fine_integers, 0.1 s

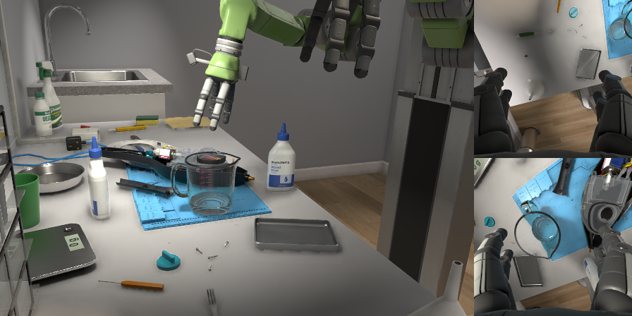R 613 16 207, 23 0 -97, -50 -86 -12, 126, tips 18 -74 147, 18 74 147, -18 74 147, -18 -74 147. L 580 417 370, 17 -6 -98, -33 -94 0, 126, tips 18 74 147, 18 -74 147, -18 -74 147, -18 74 147. Camera 893 879 403, -35 -89 -30, -93 36 2
61316,1613,20715,-29522,8190,-3431,12610,1842,-7386,14666,1842,7367,14672,-1842,7365,14673,-1842,-7366,14673,58019,41693,37003,30562,-5205,2752,12610,1842,7400,14657,1842,-7408,14654,-1842,-7407,14654,-1842,7407,14654

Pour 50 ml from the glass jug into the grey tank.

61270,4097,19241,-30620,3766,-3977,12610,1842,-7381,14669,1842,7362,14674,-1842,7362,14675,-1842,-7362,14675,57965,42129,36983,30522,-5333,2736,12610,1842,7400,14657,1842,-7408,14654,-1842,-7407,14654,-1842,7407,14654
